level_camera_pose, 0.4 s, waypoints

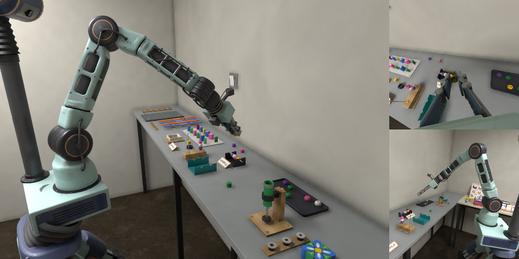R 154 320 1005, 48 69 55, 76 -1 -65, 19. Base. Camera 516, -1 30 96, 100 3 0
R539580501548569555576499435019 B500500500

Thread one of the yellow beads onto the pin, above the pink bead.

R521582517536569563587499451014
